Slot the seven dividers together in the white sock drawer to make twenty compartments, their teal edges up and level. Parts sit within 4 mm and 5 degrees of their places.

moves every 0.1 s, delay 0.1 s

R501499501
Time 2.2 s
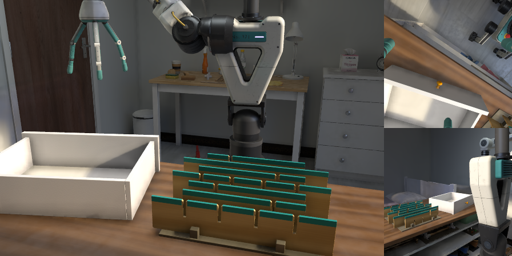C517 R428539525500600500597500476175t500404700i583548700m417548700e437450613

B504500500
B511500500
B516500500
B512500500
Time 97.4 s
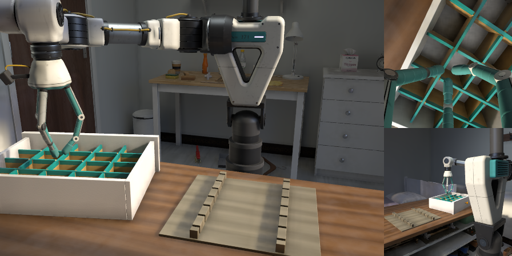C517 R425571441500600500508500600014t500487699i512507699m488507699e410509528

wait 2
R503493503t500494500i505503500m495503500
R506485505t500488500i510506500m490506500
R510473509t500484500i514508500m486508500
R514462513t500483500i515509500m485509500
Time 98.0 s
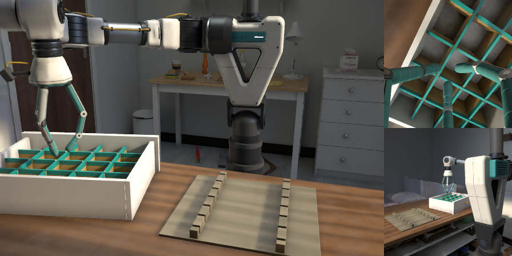C517 R427566442500600500508500600042t500472699i524514699m477513699e410508529

R516455515t500484500i515508500m485509500
R516453516
R513461513i505503500
R510471510
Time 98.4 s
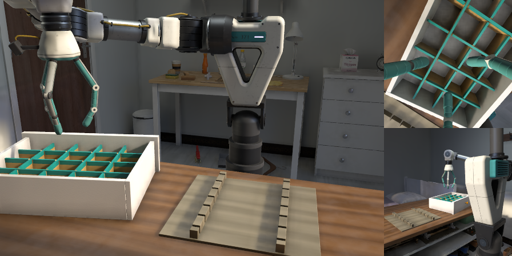C517 R431554447500600500508500600069t500459699i535520699m465521699e410504530

R507483506
hold
hold
hold
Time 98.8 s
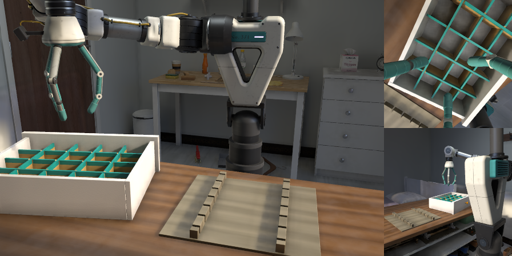C517 R432550448500600500508500600069t500459699i536521699m464521699e410502530

R501498501
hold
hold
hold
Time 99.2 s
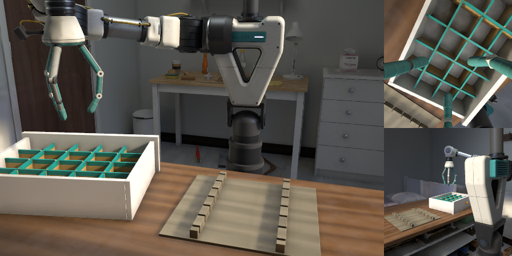C517 R432550448500600500508500600069t500459699i536521699m464521699e410502530

hold
hold
hold
hold
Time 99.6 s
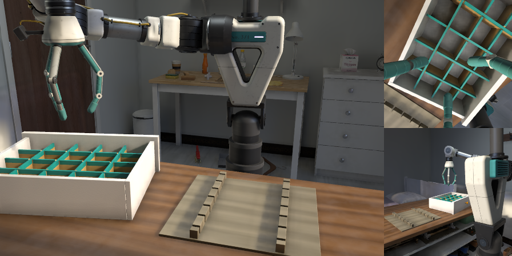C517 R432550448500600500508500600069t500459699i536521699m464521699e410502530

done
